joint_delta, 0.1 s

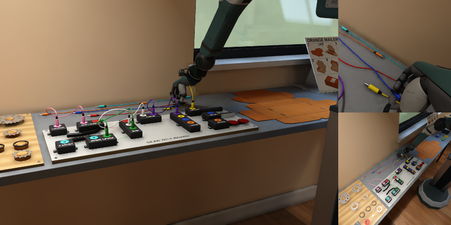R joints 75 95 58 -11 22, 257 -631 20, 24 -1 -97, -4 -100 0, 7, tips 18 31 107, 18 62 108, 6 44 74. Torso joints 897. Base. Camera 931 570 426, -45 -84 -31, -88 47 2

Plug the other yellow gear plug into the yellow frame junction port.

R478528455512502501t500500500i500500500m500500500 B500500500
